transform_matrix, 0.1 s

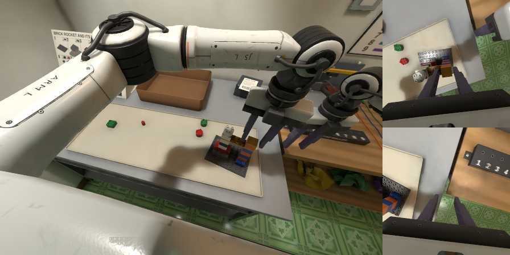R 493 -289 67, 0 0 -100, 15 -99 0, 48. L 415 -111 145, 0 0 -100, -22 -98 0, 44. Base. Head 14 52. Camera 143 19 500, 60 15 -78, 25 -97 0
right matrix: 0.988 0.152 -0.001 0.493 0.152 -0.988 0.004 -0.289 -0.001 -0.004 -1.000 0.067; gripper: 0.048
left matrix: 0.976 -0.220 0.002 0.415 -0.220 -0.976 -0.002 -0.111 0.002 0.001 -1.000 0.145; gripper: 0.044
base: 0.000 0.000 0.000
head: 0.250 0.900

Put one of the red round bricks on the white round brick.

left matrix: 0.975 -0.220 0.003 0.416 -0.220 -0.975 -0.001 -0.111 0.003 0.001 -1.000 0.169
